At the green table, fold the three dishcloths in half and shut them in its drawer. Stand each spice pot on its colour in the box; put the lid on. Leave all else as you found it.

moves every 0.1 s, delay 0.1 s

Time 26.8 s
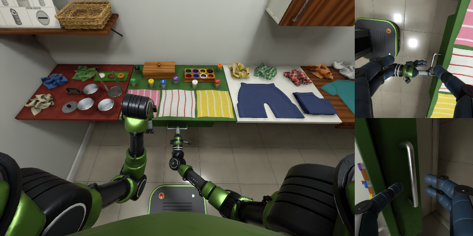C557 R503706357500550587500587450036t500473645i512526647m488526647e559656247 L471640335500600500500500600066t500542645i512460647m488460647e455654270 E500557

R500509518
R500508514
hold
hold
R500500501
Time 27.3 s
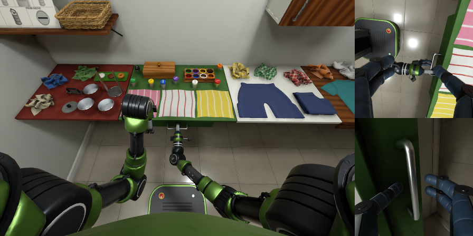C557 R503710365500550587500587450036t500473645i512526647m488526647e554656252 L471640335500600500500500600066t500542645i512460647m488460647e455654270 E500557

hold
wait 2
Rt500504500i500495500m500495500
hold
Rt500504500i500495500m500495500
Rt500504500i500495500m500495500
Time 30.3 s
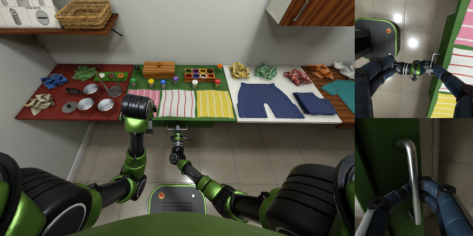C558 R506707359501550587499587450000t500496643i512501645m488501645e555652245 L473636329500600500501500600066t500542645i512460647m488460647e456650263 E500557

R500498488
R500498486
R500498485
R500498482
R501499478
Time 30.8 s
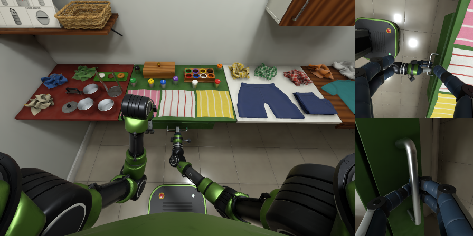C558 R506706355501550587499587450000t500496643i512501645m488501645e557652243 L473636329500600500501500600066t500542645i512460647m488460647e457650263 E500557

R501499473
R501498468
R501498466
R501498465
R501499465
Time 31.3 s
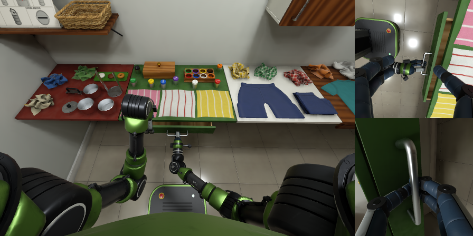C558 R506706346501550587499587450000t500496643i512501645m488501645e561652239 L473636329500600500501500600066t500542645i512460647m488460647e457650263 E500557

R501498465
R501499464
R501498464
R501498464
R501498465
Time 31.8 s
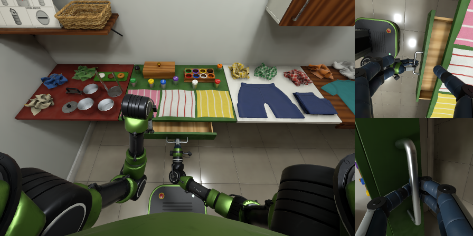C558 R506707333501550587499587450000t500496643i512501645m488501645e567652235 L473636329500600499501501600066t500542645i512460647m488460647e457650263 E500557

R501498465
R501499465
R502499465
R502498465
R502498469
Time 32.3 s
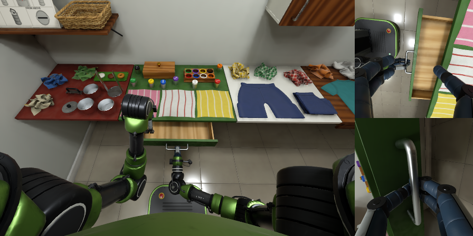C558 R505707321501550587499587450000t500496643i512501645m488501645e573651235 L473636329500600500501500600066t500542645i512460647m488460647e457650264 E500557

R501498475
R502499483
hold
hold
hold
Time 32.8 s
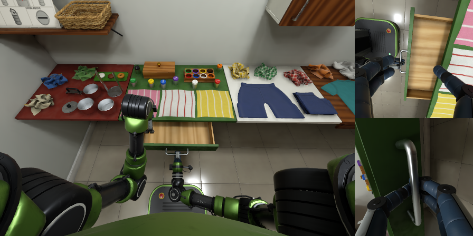C557 R505707314501550587499587450000t500497643i512501645m488501645e576651236 L473636329500600500501500600066t500542645i512460647m488460647e457650264 E500557

hold
R501498495
R501498493
R501498489
R501498486
R501498484
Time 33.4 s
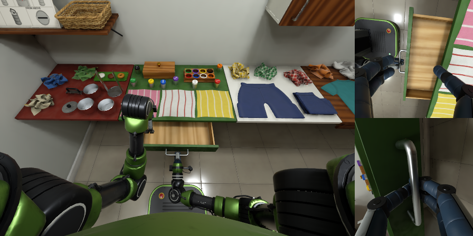C557 R505707313501550587499587450000t500497643i512501645m488501645e576651236 L473636329500600499501501600066t500542645i512460647m488460647e457650264 E500557

R501498484
R501498484
R502498484
R501498483
R502498483
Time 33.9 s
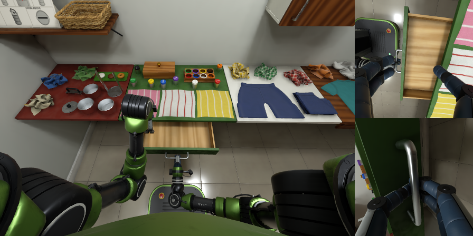C557 R505707308501550587499587450000t500497643i512501645m488501645e578651237 L473636329500600500501500600066t500542645i512460647m488460647e457650264 E500557

R501498483
R501498484
R501498485
R501498488
R501498491
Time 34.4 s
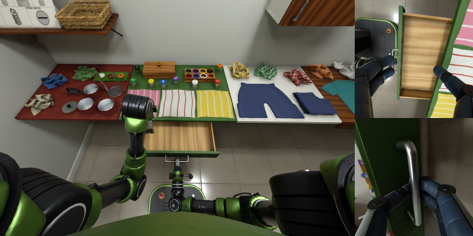C557 R505707303501550587499587450000t500497643i512501645m488501645e578650239 L473636329500600500501500600066t500542645i512460647m488460647e457650264 E500557

hold
hold
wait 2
R501498495
R501498492
R501498489
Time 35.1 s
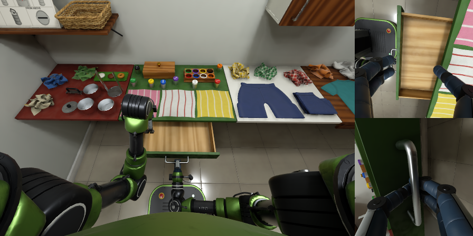C557 R505707302501550587499587450000t500497643i512501645m488501645e579650239 L473636329500600500501500600066t500542645i512460647m488460647e457650264 E500557

R502498486
R502498484
R502498483
R501499483
R501499483
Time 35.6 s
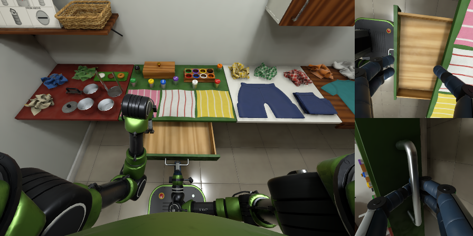C557 R505706298501550587499587450000t500497643i512501645m488501645e579650241 L473636329500600500501500600066t500542645i512460647m488460647e457650264 E500557

R501498485
R501498487
hold
hold
hold
